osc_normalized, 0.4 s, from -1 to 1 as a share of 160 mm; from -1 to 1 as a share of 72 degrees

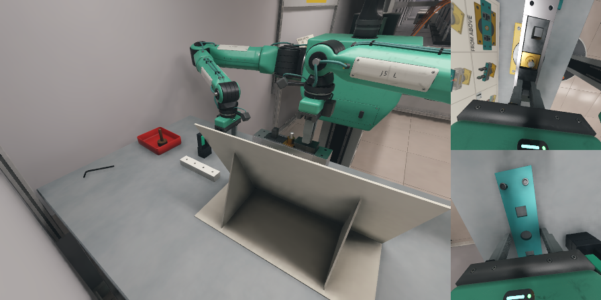R 389 -334 15, -1 -1 -100, 100 0 -1, 65. L 436 -18 165, -1 0 -100, -100 0 1, 16. Base. Camera 992 121 474, -66 -51 -55, -60 80 -2

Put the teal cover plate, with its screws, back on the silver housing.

[0.000, 0.000, -0.002, 0.001, 0.001, 0.000, 0.13, -0.013, 0.011, -0.081, 0.000, 0.000, 0.000, 1.00, 0.000, 0.000, 0.000]
